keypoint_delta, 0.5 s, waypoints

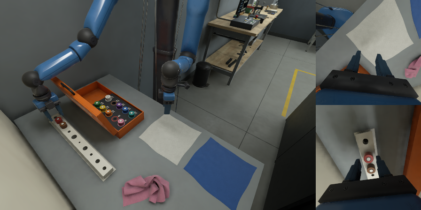R -518 619 548, 4 100 -4, 64 1 77, 45. L 66 550 558, 0 100 0, 5 0 -100, 45. Base. Camera 701, 3 69 73, 100 -4 0

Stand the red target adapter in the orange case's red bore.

R500526500501501501500500502 L500500500 B500500500
